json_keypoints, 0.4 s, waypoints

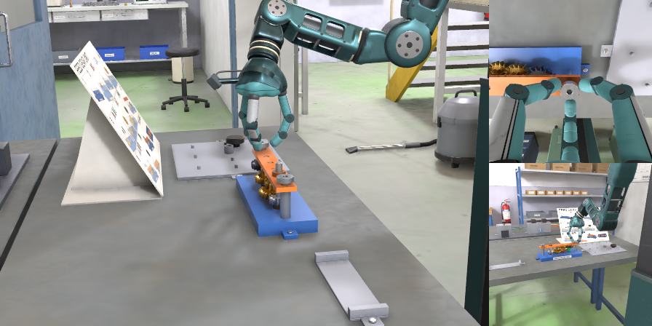R 480 -116 99, 0 0 -100, -73 -68 0, 30, tips 0 -24 153, 20 12 152, -20 11 152. Camera 1050 1047 429, -40 -87 -28, -91 42 -2
{"arm": {"points": [480.1, -115.9, 219.2, 498.4, -98.9, 99.1, 461.8, -133.2, 99.2], "thumb": [0.0, -24.1, 152.6], "index": [20.0, 11.5, 152.0], "middle": [-19.8, 11.4, 151.9]}}

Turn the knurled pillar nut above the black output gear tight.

{"arm": {"points": [480.0, -116.2, 218.6, 483.9, -90.6, 98.6, 476.8, -142.7, 98.7], "index": [21.0, 12.5, 152.0], "middle": [-22.0, 12.6, 152.9]}}
